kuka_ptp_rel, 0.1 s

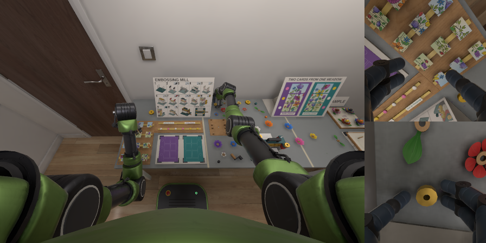R joints 7 47 36 20 -47 148, 781 -282 17, 0 0 -100, -96 -26 0, 39, tips 0 -28 146, 12 28 147, -12 28 147. L joints 2 4 132 -25 -102 -153, 462 280 174, 0 0 -100, 75 66 0, 53, tips 0 36 145, 12 -34 146, -12 -35 146. Torso joints 608. Base. Head 0 57. Camera 104 0 800, 54 0 -84, 0 -100 0

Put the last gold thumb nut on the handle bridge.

R: PTP_REL {A1 0.00, A2 0.03, A3 -0.05, A4 0.00, A5 0.02, A6 -0.01}
R: GRIP(33.7)
R: SET_thumb({thumb_x 0.0, thumb_y 4.0, thumb_z 0.0})
R: SET_index({index_x 0.0, index_y -4.9, index_z 0.0})
R: SET_middle({middle_x 0.0, middle_y -4.7, middle_z -0.3})
L: GRIP(53.6)
